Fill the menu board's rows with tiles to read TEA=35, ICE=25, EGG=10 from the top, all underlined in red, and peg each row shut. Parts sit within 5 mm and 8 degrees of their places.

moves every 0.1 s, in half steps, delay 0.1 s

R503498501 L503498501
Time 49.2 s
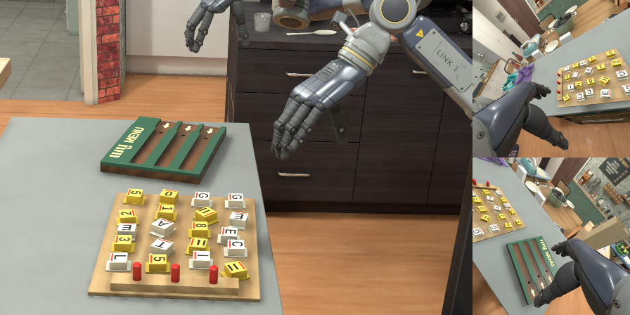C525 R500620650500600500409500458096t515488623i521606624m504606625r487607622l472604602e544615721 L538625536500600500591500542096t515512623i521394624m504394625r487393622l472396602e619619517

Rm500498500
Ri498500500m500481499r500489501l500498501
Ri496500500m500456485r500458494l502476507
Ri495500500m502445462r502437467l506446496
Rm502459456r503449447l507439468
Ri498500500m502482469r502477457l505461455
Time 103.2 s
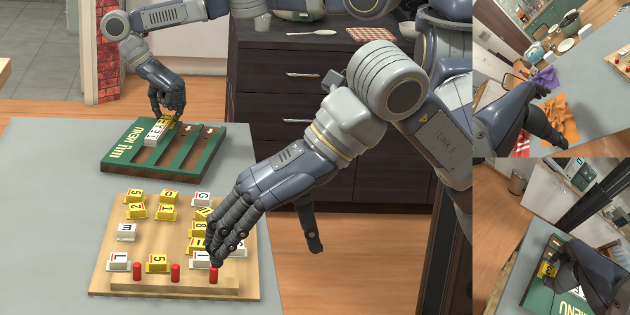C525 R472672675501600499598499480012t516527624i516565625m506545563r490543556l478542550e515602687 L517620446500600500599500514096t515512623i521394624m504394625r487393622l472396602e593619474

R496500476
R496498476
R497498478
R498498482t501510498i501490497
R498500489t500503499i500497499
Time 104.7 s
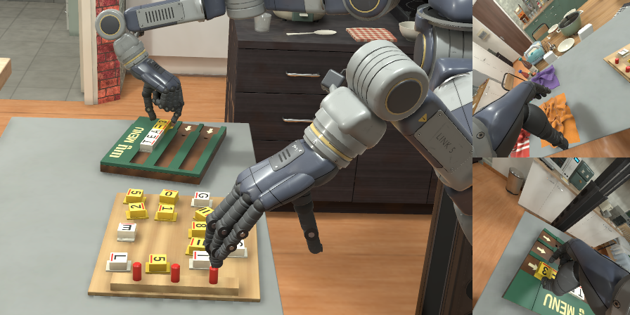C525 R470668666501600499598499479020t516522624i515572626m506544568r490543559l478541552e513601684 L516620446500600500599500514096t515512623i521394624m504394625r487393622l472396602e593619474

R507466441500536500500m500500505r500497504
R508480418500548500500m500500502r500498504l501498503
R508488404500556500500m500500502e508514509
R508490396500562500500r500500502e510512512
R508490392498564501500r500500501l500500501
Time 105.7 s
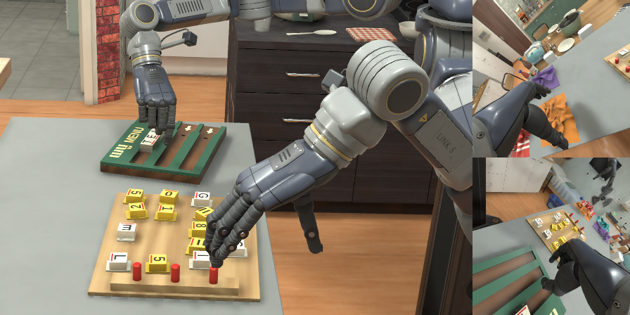C525 R473659615501600499532499405021t516522624i515572626m506543574r490540566l479539559e518605690 L517620446500600500599500514096t515512623i521394624m504394625r487393622l472396602e593619474

R508500392501564502500e485488484
R508500392499564503500e474476472
R508500399498560501500e468464462
R506500407498556501500
R507502409499554503500e463476436
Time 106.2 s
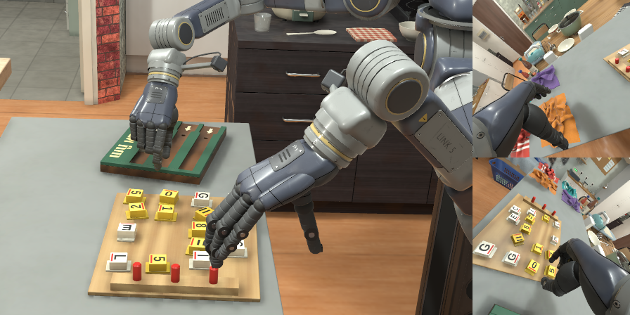C525 R475659586501600500474500403021t516522624i515572626m506543574r490540566l478539559e513599683 L517620446500600500599500514096t515512623i521394624m504394625r487393622l472396602e593619474

R507504409499552503500e468510425
R506504407499554503500e472534410
R506504400499560503500e474532388
R507506395499564503500e480520367
R508508392499564503500e490510351
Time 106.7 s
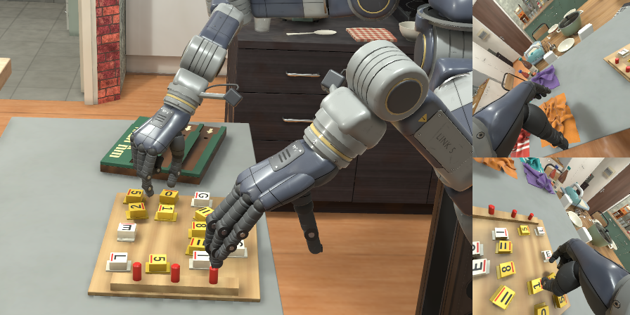C525 R477660559500600499428499430021t516522624i515572626m506543574r490540566l478539559e504601660 L516620446500600500599500514096t515512623i521394624m504394625r487393622l472396602e593619474

R506510393501564502500e507506340
R506516396501564502500e528506338
R508520404499558503500e546508348
R508526425499546503500e554510374
R506528451500532500500
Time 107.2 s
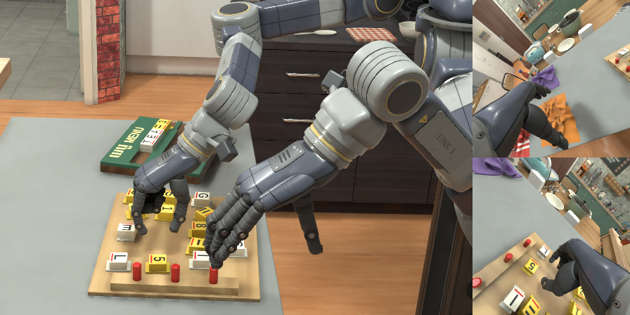C525 R479665530499600500402499480021t516522624i515572626m506543574r490540566l478539559e509603618 L517620446500600500599500514096t515512623i521394624m504394625r487393622l472396602e593619474

R503522476500518500500
R502514492499508503500
hold
hold
hold
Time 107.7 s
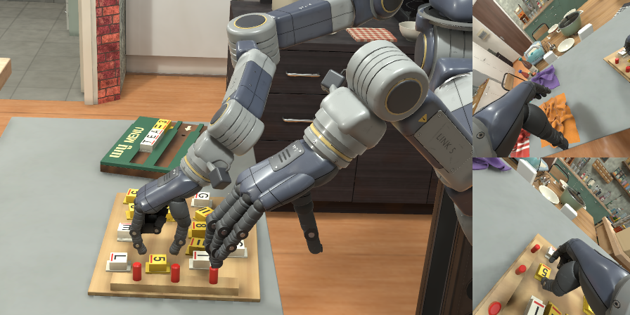C525 R479669524498600500400498492021t516522624i515572626m506543574r490540566l478539559e516605605 L516620446500600500599500514096t515512623i521394624m504394625r487393622l472396602e593619474

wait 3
R502498503
hold
hold
R503506505
R503514508
R502518506499498498500
R502518503t499503501i499495500
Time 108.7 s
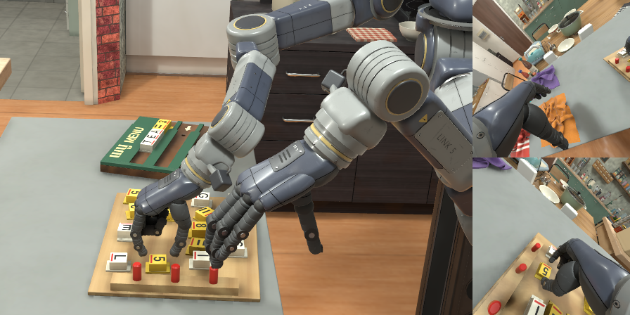C525 R479671525498600500400498492021t516522624i515572626m506543574r490540566l478539559e516606605 L517620446500600500599500514096t515512623i521394624m504394625r487393622l472396602e593619474

R502512503t499504501
R501504502t500504500i500494500
R501500502t500506500i500495500
Rt501505499i501495499
Rt500510497i501490497m500500498r500500498l501500498
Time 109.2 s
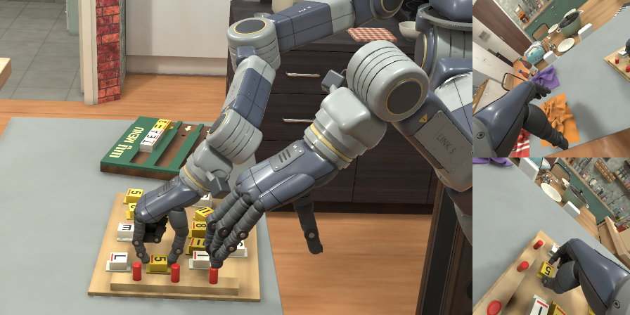C525 R479674525499600500400499491013t515526625i515567626m506543574r490540566l478539559e517608605 L517620446500600500599500514096t515512623i521394624m504394625r487393622l472396602e593619474

Rt501514496i502485496m500500497r500500497
R502496503t501514496i502486496m500500497l501500497
R502478503t501514496i502486496m500500497r500500497
R501458504m500500497r500500497l501500498
R501442516500494500500m500500497r500500497l500500498e478472521
R500438533500484500500e464470547
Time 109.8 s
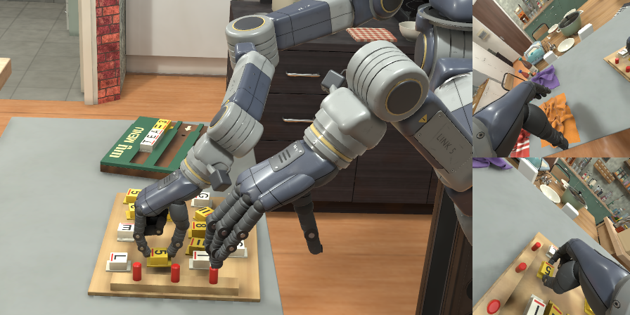C525 R479670525499600500400499491011t515528624i515565625m506544569r490540562l479539556e515606606 L517620446500600500599500514096t515512623i521394624m504394625r487393622l472396602e593619474

R498452559500468500500m500500497r500500497l500500498e453482586
R497474586500454500500e451494623
R496484608500444500500m500500497r500501497l500501498e461500652
R497486619500436500500e478500667
R497488624499434498500m500501498l500501499e499496670
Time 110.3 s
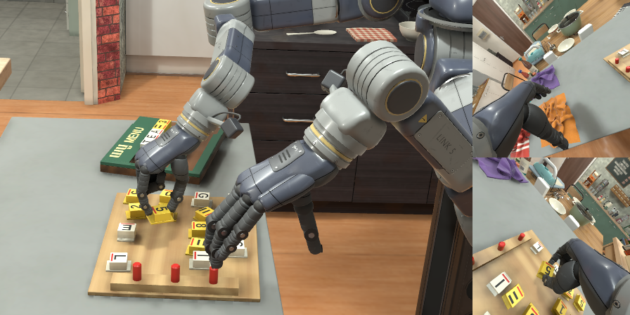C525 R478659543498600500409498458011t515528624i515565625m506544565r490540558l479540553e504602635 L516620446500600500599500514096t515512623i521394624m504394625r487393622l472396602e593619474

R497490624499434498500e519494660
R498490614500436500500m500501499r500501499l500501499e529486632
R498494606502442499500e535478611
R494494604501444497500
R494496604499444498500r499502499
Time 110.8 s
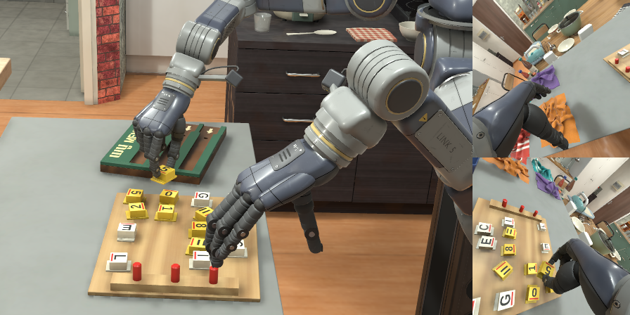C525 R477656576499600499449499414012t515528624i515565625m506545563r490541557l478541551e508598675 L517620446500600500599500514096t515512623i521394624m504394625r487393622l472396602e593619474

R495496606499442498500
R495498613499438498500
R495498620499434498500e531524532
R495500623500432500500e518508520
R495500623500432500500e504498507
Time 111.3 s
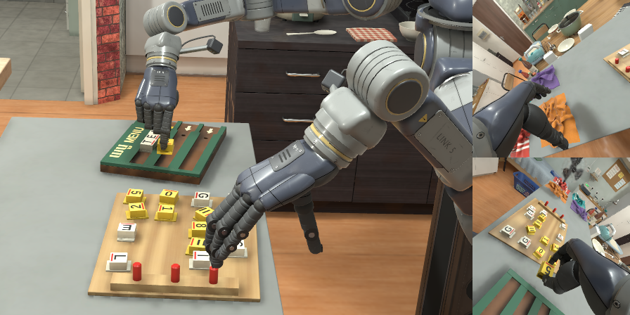C525 R475656606500600498504498400012t515528624i515565625m506545563r490543556l478541551e520605692 L517620446500600500599500514096t515512623i521394624m504394625r487393622l472396602e593619474

R495502623501432497500e496492498
R495506623502432499500e488478493
R495506623502432499500e482470488
R496506625502432499500e476472482
R496510625502432499500e473478477
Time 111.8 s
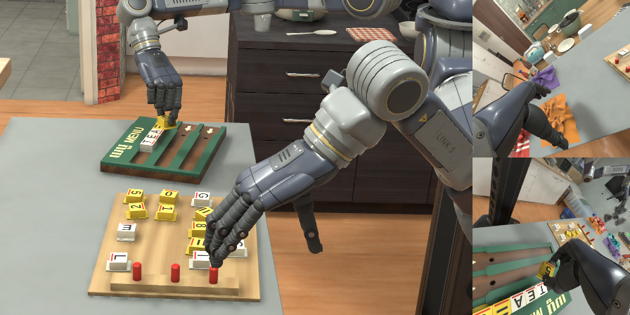C525 R473657640500600498563498423012t515528624i515565625m506545563r490543556l478541551e521602694 L516620446500600500599500514096t515512623i521394624m504394625r487393622l472396602e593619474

R495512620503434498500e479482475
R498520609503440498500e479486475
R498528595502448499500e483492478
R497534569503462501500
R499536542504476499500
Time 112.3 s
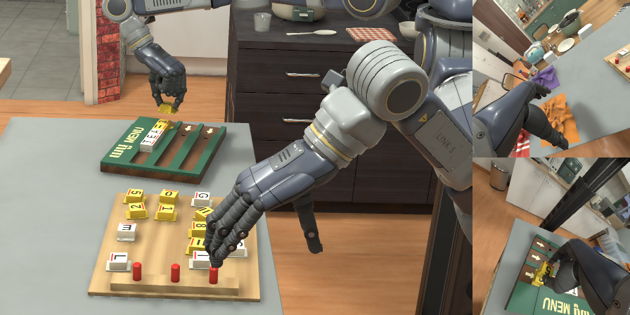C525 R472662671502600498595498470012t515528624i515565625m506545563r490543556l478541551e516598690 L516620446500600500599500514096t515512623i521394624m504394625r487393622l472396602e593619474

R499530517
R502520503
R503508501
hold
hold
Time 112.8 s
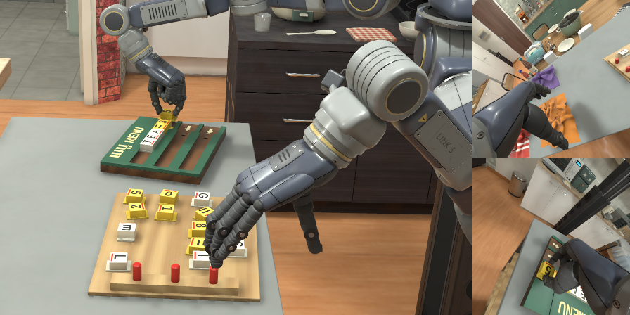C525 R471669676502600500598498481012t515528624i515565625m506545563r490543556l478541551e515600687 L516620446500600500599500514096t515512623i521394624m504394625r487393622l472396602e593619474

hold
hold
R502500499
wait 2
R501504497
R499508496
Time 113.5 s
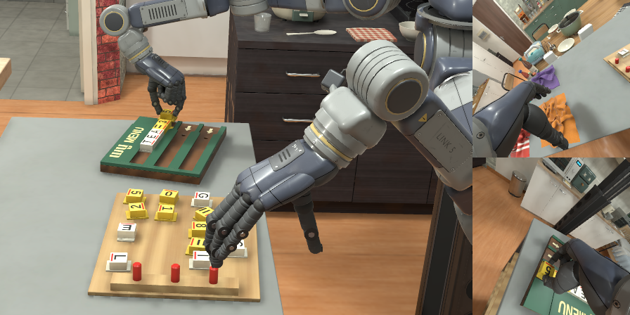C525 R471669676502600500598498480012t515528624i515565625m506545563r490543556l478541551e515600687 L517620446500600500599500514096t515512623i521394624m504394625r487393622l472396602e593619474

R502508496
R504508499
R504506499
R504504495498500501500
R502504489
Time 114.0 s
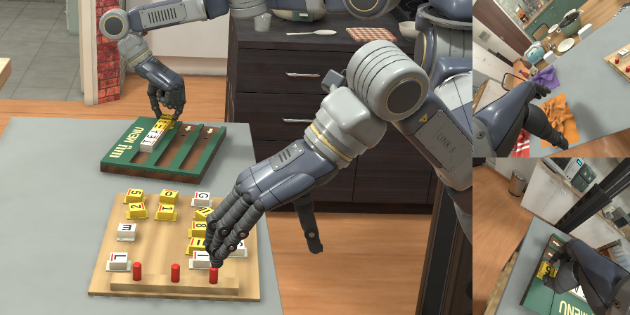C525 R471671675502600500598498481012t515528624i515565625m506545563r490543556l478541551e515601686 L517620446500600500599500514096t515512623i521394624m504394625r487393622l472396602e593619474

R499502484
R497498478
R495498474
R495498474
R496498476
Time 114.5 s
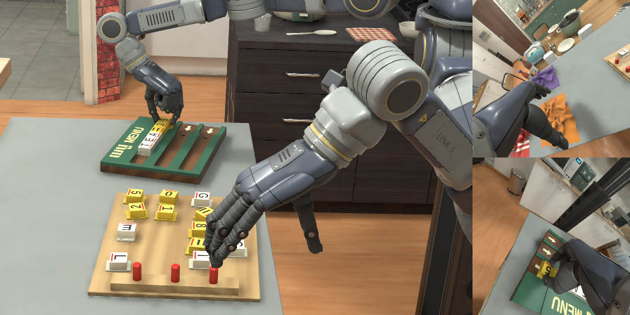C525 R470672669502600499598498481012t515528624i515565625m506545563r490543556l478541551e514602684 L517620446500600500599500514096t515512623i521394624m504394625r487393622l472396602e593619474

R498498479
R498498482
R500498488
R500498493
hold
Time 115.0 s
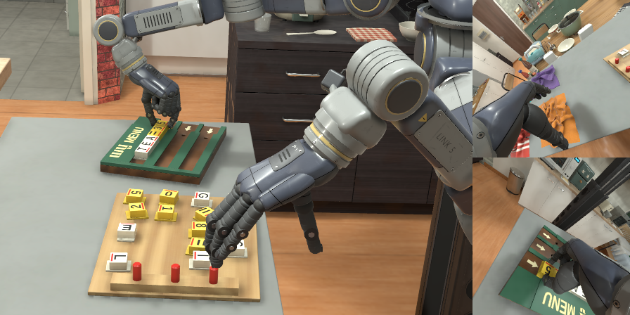C525 R469672664502600499598498480012t515528624i515565625m506545563r490543556l478541551e512603681 L516620446500600500599500514096t515512623i521394624m504394625r487393622l472396602e593619474

hold
hold
R502498492
R499498484
R496498476e488494482
R497498473
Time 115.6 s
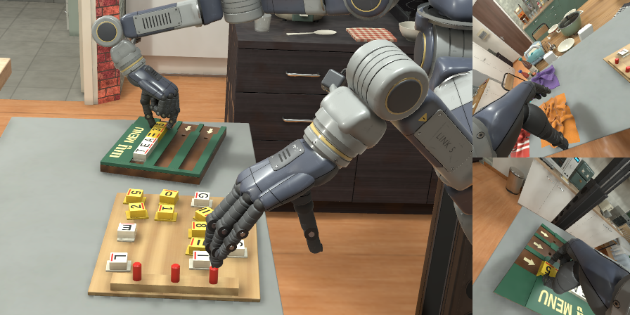C525 R469672661502600499598498481012t515528624i515565625m506545563r490543556l478541551e511603680 L516620446500600500599500514096t515512623i521394624m504394625r487393622l472396602e593619474

R497498478
R499498484t501510498i502489497
R501498490t500503499i500496499
R501498494t500499500i500501500
Rt500498500i500502500
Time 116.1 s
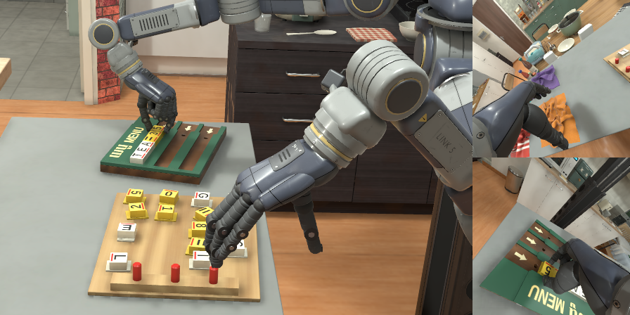C525 R468671656502600499598498481013t515527624i515566625m506545563r490543556l478541551e510602677 L517620446500600500599500514096t515512623i521394624m504394625r487393622l472396602e593619474

Rt500497500i500503500
Rt500496500i500504500
Rt500497500i500504500m500500501r500499501l500500501
R503500501m500499505r500498504
Rm500498507r500499503l501498505
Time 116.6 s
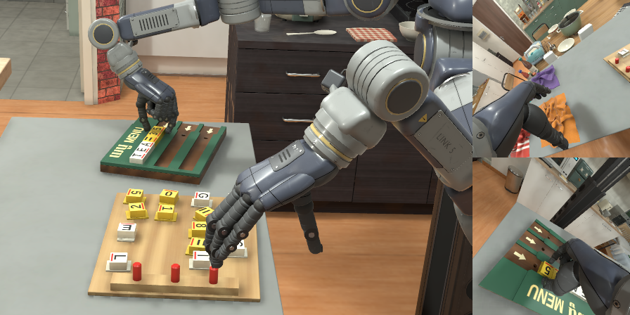C525 R468671656502600499598498481020t515522624i515571625m506545564r490542556l478541552e510602677 L517620446500600500599500514096t515512623i521394624m504394625r487393622l472396602e593619474

Rm500499507r500499506l501499503
R504500502m500500506r500499505l501497504
Rm500500502r500500504l501498503
Rm500500502r500500502
Rm500500502r500500502l500500502
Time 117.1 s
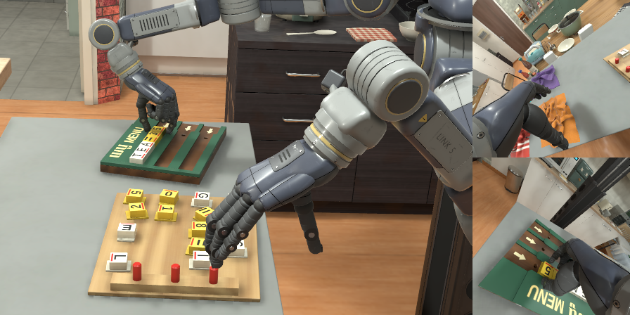C525 R468672656502600499598498481020t515522624i515572626m507543572r490541564l479538558e510603677 L517620446500600500599500514096t515512623i521394624m504394625r487393622l472396602e593619474

hold
R503492501r500500502l500501501
R503482501
R503470493500504500500l500501501
R508462480500514500500
R513464458500528500500
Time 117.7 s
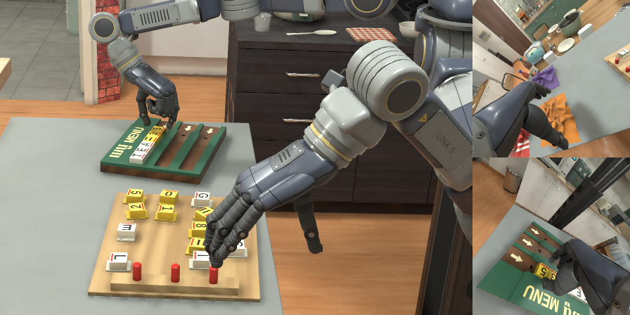C525 R468667655502600499598498478020t515522624i515572626m507543574r490541566l478539559e510601678 L516620446500600500599500514096t515512623i521394624m504394625r487393622l472396602e593619474

R516476437500542500500e509498518
R519486420500554500500
R523490411500562500500
R524490405498564501500
R525492403498564501500e520520523
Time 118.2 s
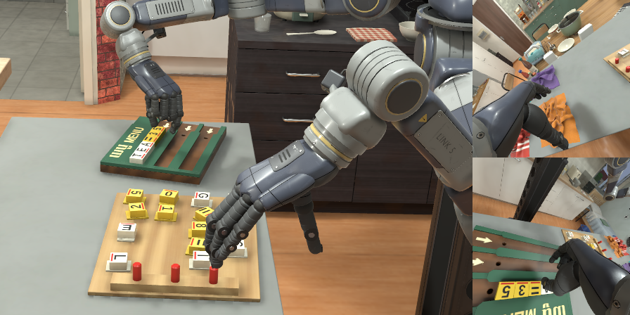C525 R473662634501600500577499436020t515522624i515572626m507543574r490541566l478539560e514602685 L516620446500600500599500514096t515512623i521394624m504394625r487393622l472396602e593619474

R525492403497566499500e519514521
R525494403497566499500e517512518
R523498404500566500500
R523498404501566502500
R523498404499564503500e495492496
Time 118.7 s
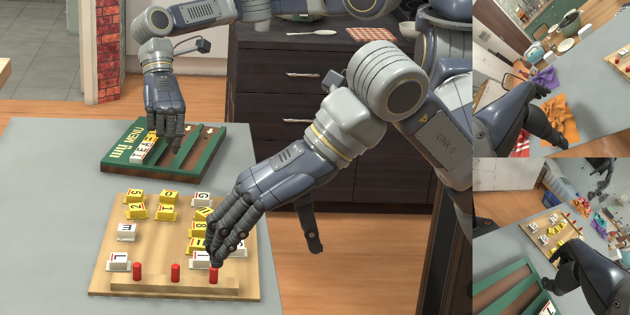C525 R479660607501600500525500403020t515522624i515572626m507543574r490541566l478539560e518606690 L517620446500600500599500514096t515512623i521394624m504394625r487393622l472396602e593619474

R522500406498564501500e482478483
R523500411498560501500e471468471
R522502416499556503500e465470458
R521502419499552503500e468498447
R522502416498554501500e473542429
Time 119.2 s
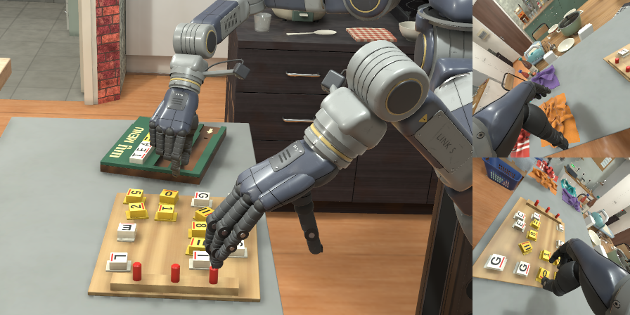C525 R485660582500600500469500405020t515522624i515572626m507543574r490541566l478539560e513600684 L517620446500600500599500514096t515512623i521394624m504394625r487393622l472396602e593619474

R523502411498560501500e473554408
R522502406498564501500e471538387
R520504403498566501500e475524368
R522506402499568503500e486518351
R523508404499566503500e502514343
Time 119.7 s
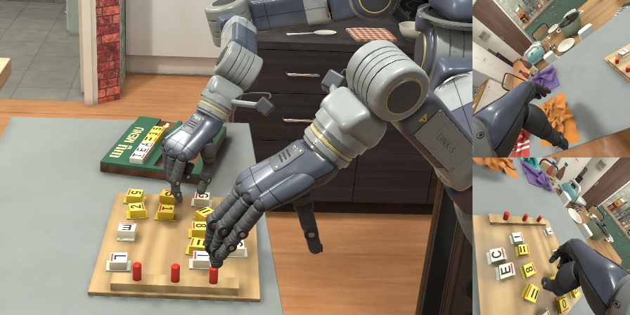C525 R491661556500600499422499438020t515522624i515572626m507543574r490541566l478539560e505609656 L517620446500600500599500514096t515512623i521394624m504394625r487393622l472396602e593619474

R522512406499564503500e519508344
R523518411500562500500e537506349
R521524426500552500500e544502373
R517528446499538503500
R511522469498522501500
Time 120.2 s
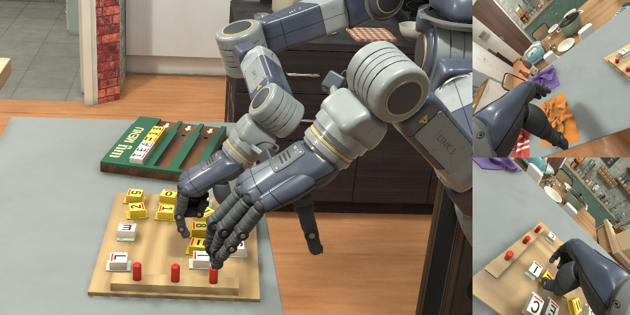C525 R496667532499600501401499488020t515522624i515572626m507543574r490541566l478539560e512612616 L517620446500600500599500514096t515512623i521394624m504394625r487393622l472396602e593619474

R505516489500510500500
R502508499
hold
hold
hold
R501498502
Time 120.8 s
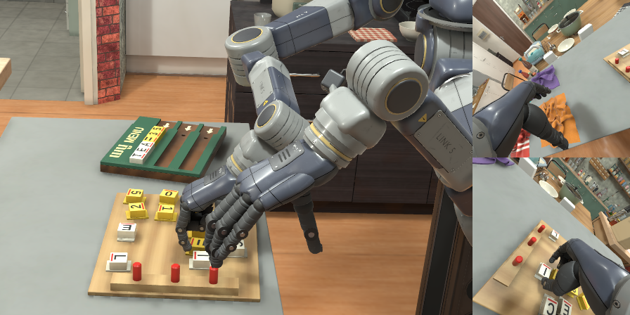C525 R497670529498600501400498496020t515522624i515572626m507543574r490541566l478539560e517613608 L516620446500600500599500514096t515512623i521394624m504394625r487393622l472396602e593619474

hold
R499496503
hold
hold
R501508504498502501500
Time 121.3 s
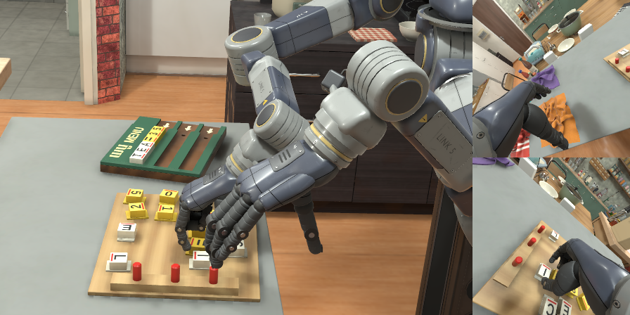C525 R497670529498600501400498496020t515522624i515572626m507543574r490541566l478539560e516612608 L517620446500600500599500514096t515512623i521394624m504394625r487393622l472396602e593619474

R500518507497502499500
R499520506
R502518503t500503500i500495500
R502512503t500504500
R501506502t500504500i500494500
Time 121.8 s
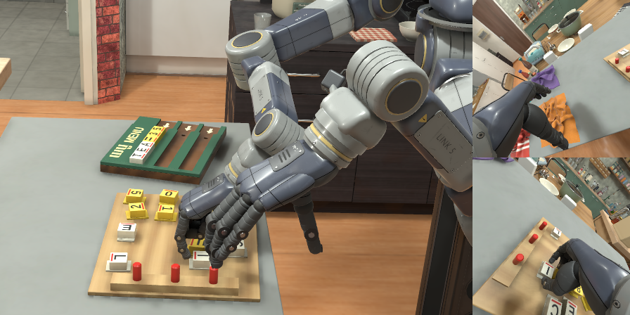C525 R497674529499600500400499497018t515523624i515570626m507543574r490541566l478539560e517615609 L516620446500600500599500514096t515512623i521394624m504394625r487393622l472396602e593619474

Rt500504500i500495500
hold
Rt500501500i500496499
Rt500507498i501491497m500500498r500500498l501500498
R502496503t501512497i502486496m500500497r500500497
R502478503t501514496i502487496m500500497l501500497
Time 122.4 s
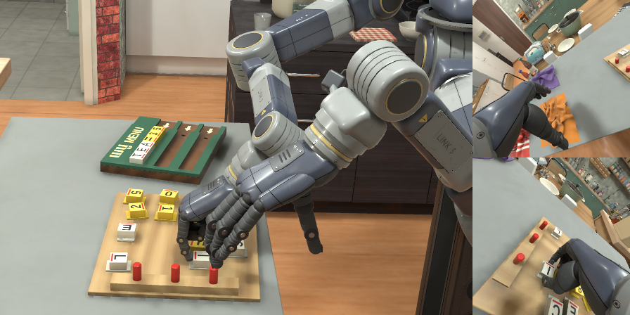C525 R497675529499600500400499497013t515526624i515565625m507543574r490541566l478539559e517615609 L517620446500600500599500514096t515512623i521394624m504394625r487393622l472396602e593619474

R501456504t501515496i502487496m500500497r500500497
R500440514500492500500m500500497r500500497l501500497e479472516
R500436529500484500500m500500497r500500497
R497452557500470500500m500500497r500500497l500500498
R494474583500454500500m500500497r500500497l500500498e457500617
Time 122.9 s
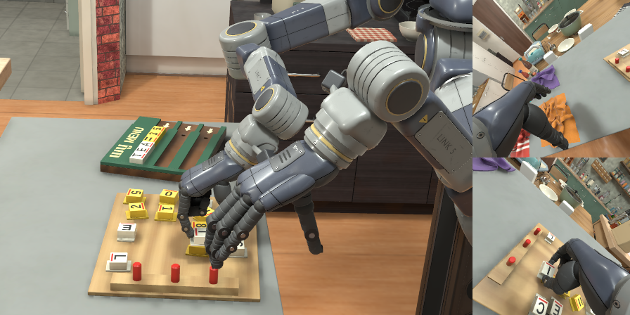C525 R496663532498600500400498490012t515527624i515564625m507543569r490540561l479539555e513610614 L517620446500600500599500514096t515512623i521394624m504394625r487393622l472396602e593619474

R492484604500442500500e463500651
R492488615500434500500m500500497r500501497l500501498e479496669
R494490619500432500500e501492676
R496490618499432498500e524488671
R494490619501432497500m500501498r500501499l500501499e540478660
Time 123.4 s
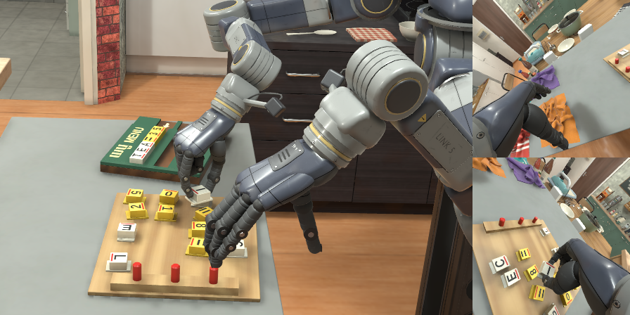C525 R494658560498600499420498440012t515527624i515564625m507544565r490541557l479540552e505610655 L516620446500600500599500514096t515512623i521394624m504394625r487393622l472396602e593619474

R493492617502432499500e547452641
R492496608500438500500e550450613
R490496598500446500500m500501500r499501499l500501499
R490496595499448498500
R492498596501446497500
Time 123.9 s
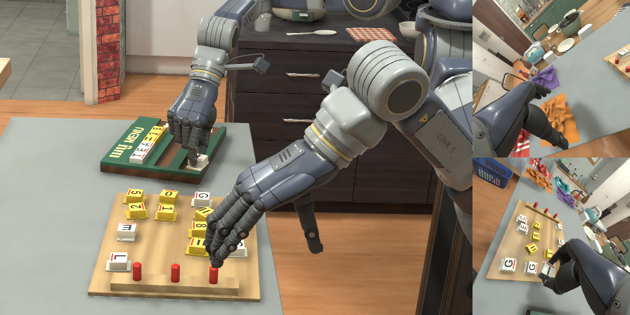C525 R492657590499600499469498405012t515527624i515564625m507545563r490542556l478541551e518601691 L517620446500600500599500514096t515512623i521394624m504394625r487393622l472396602e593619474

R493500598500442500500
R492500608500436500500
R492500615501432497500e520508516
R491502618501432497500e507496507
R490504619502430499500e498490501
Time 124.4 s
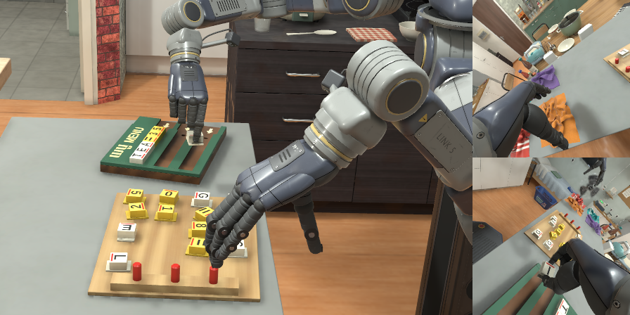C525 R489657618500600498525498403013t515527624i515564625m507545563r489542556l478542550e530606702 L517620446500600500599500514096t515512623i521394624m504394625r487393622l472396602e593619474

R493508620502430499500e485474495
R493508620502430499500e481468493
R490508619502430499500e477472487
R490510616502432499500e477464487
R493518610504438499500e477464487
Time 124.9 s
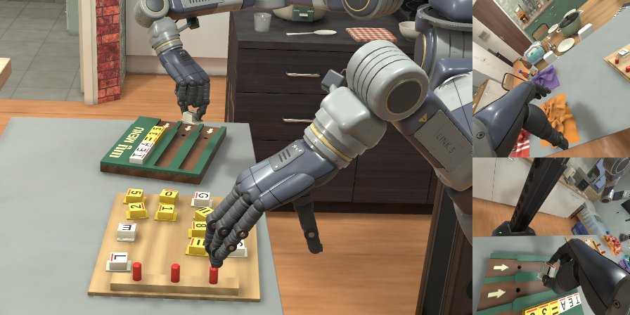C525 R486659651501600497579497439013t515527624i515564625m507545563r489542556l478542550e528600702 L516620446500600500599500514096t515512623i521394624m504394625r487393622l472396602e593619474

R494526597504444499500e481480486
R497532572503458501500e484500487
R496536545503472501500e487508487
R498532523
R500522507502496499500
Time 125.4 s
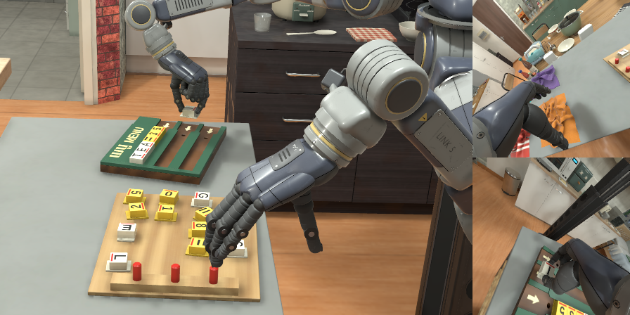C525 R484667673502600498598498479013t515527624i515564625m507545563r489542556l478542550e525596700 L517620446500600500599500514096t515512623i521394624m504394625r487393622l472396602e593619474

R501510502
hold
hold
R503502498503502501500
R504506495
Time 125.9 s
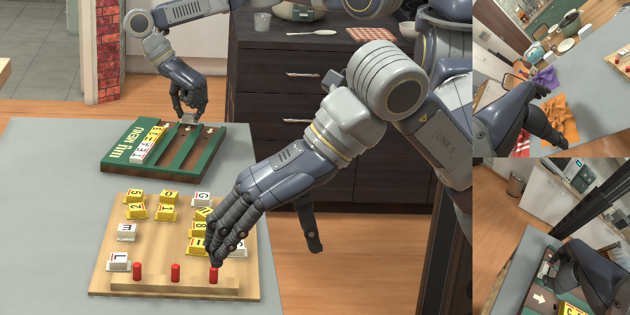C525 R484670674502600499598498481013t515527624i515564625m507545563r489542556l478542550e524598699 L517620446500600500599500514096t515512623i521394624m504394625r487393622l472396602e593619474

R502508496
R501508497
R502506496
R504504495
R502502489
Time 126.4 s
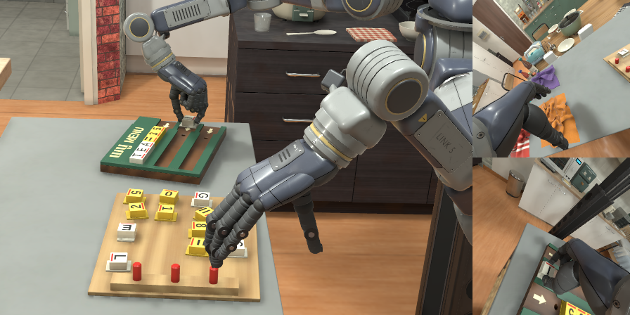C525 R484672673502600500598498480013t515527624i515564625m507545563r489542556l478542550e524599698 L516620446500600500599500514096t515512623i521394624m504394625r487393622l472396602e593619474

R501500483
R497500478
R495498474
R497498478
R498498482t501511498i501490498
